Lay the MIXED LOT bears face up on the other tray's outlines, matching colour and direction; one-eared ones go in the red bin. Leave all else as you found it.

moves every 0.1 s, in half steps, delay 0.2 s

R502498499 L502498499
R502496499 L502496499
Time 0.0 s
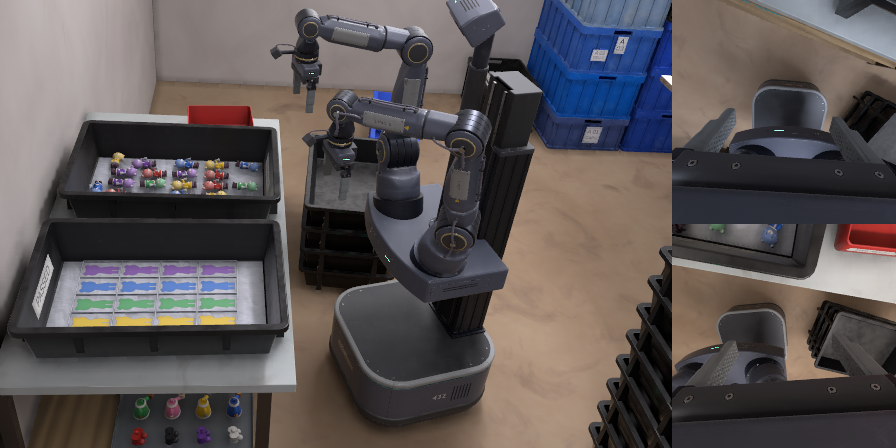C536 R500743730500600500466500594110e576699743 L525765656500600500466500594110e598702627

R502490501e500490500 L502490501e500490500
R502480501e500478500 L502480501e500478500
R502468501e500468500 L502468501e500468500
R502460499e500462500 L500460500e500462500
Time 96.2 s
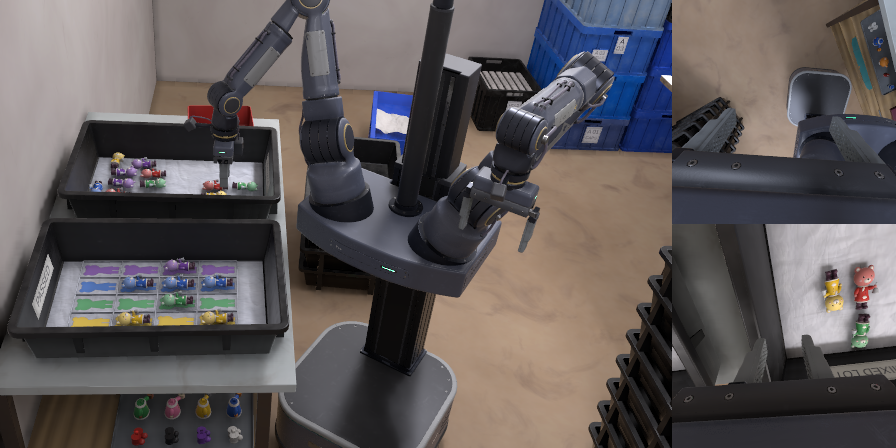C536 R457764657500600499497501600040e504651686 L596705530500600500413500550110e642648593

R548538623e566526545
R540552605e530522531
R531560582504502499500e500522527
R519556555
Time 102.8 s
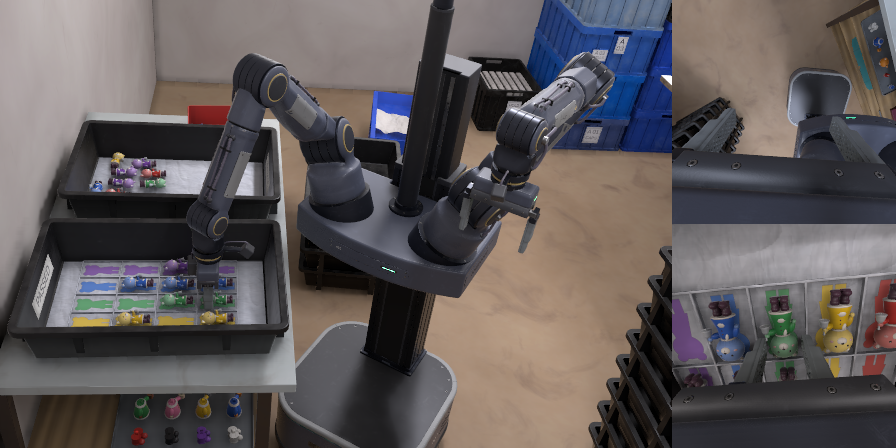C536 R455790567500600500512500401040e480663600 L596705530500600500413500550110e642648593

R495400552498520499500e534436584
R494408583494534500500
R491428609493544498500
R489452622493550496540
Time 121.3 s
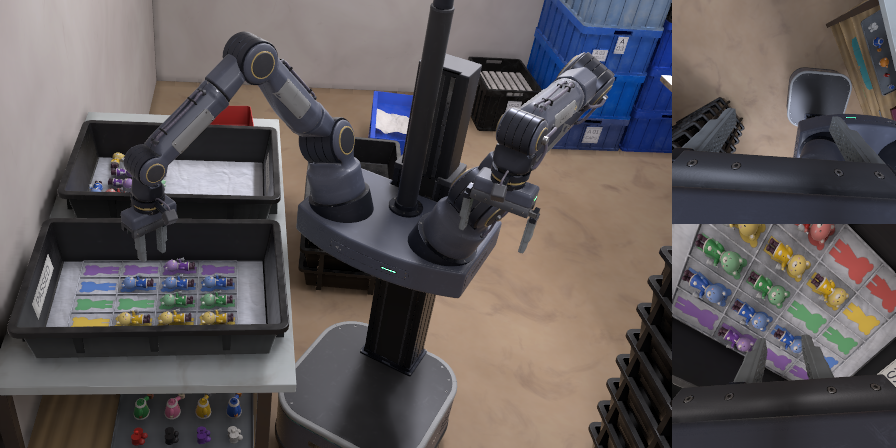C536 R421761573500600500420500440043e472660614 L596705530500600500413500550110e642648593

R460488583501600502500
R460490583500600500500
R459494584500600500500
R459496584500598500500e491506498
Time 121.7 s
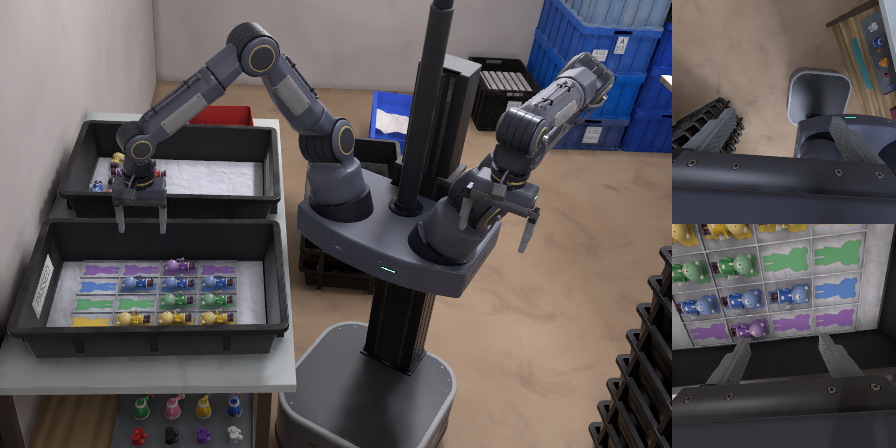C536 R413759591500600500400500510081e472657619 L596705530500600500413500550110e642648593

R460498583500598500500
R460498583500598500500
R460498583502598499500
R459500586502600499500
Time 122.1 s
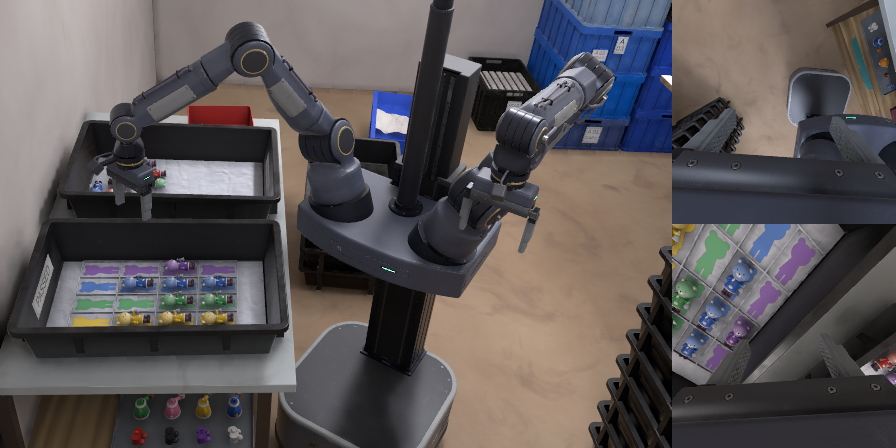C536 R404758608500600500431500573081e470659619 L596705530500600500413500550110e642648593

R460500583500600500500
R460498581501598502500
R460498581501598502500
R460498583500598500500e462536499
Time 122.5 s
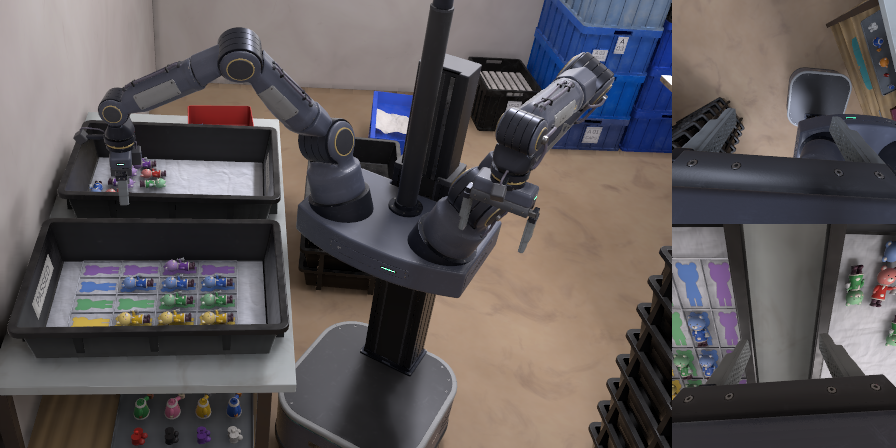C536 R395758625500600500498500600081e464663620 L595705530500600500413500550110e642648593

R460500583500598500500e458542500
R460506581500598500500
R466530573501598502500
R472556565501596502500
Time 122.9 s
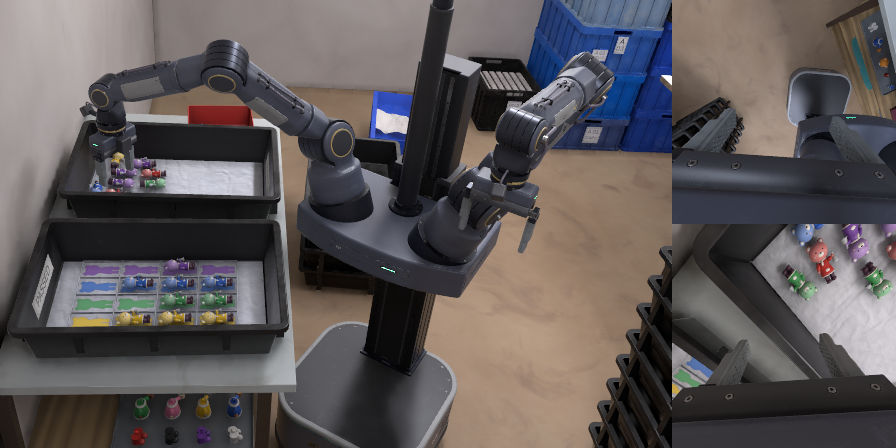C536 R386759642501600500564500577081e455672620 L595705530500600500413500550110e642648593

R482582543501578502500
R489594526501558502500
R495580512500532500500
R499552504500512500500e484536494
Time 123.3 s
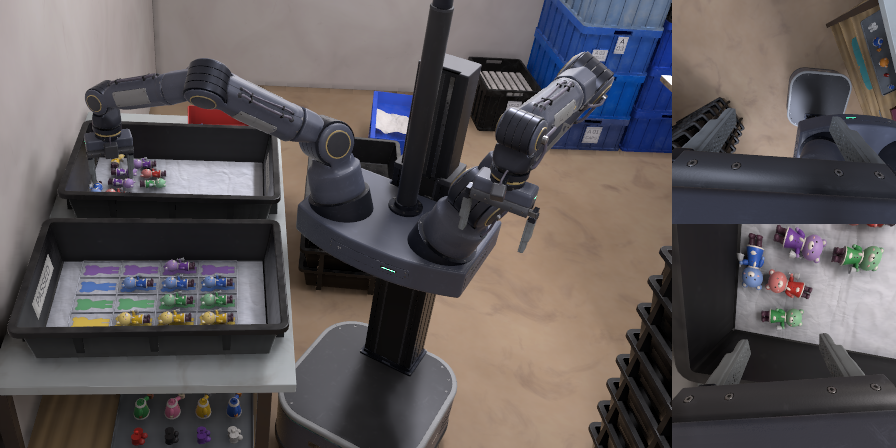C536 R381775652500600500596500529081e446685621 L595705530500600500413500550110e642648593

R502524501
hold
hold
hold
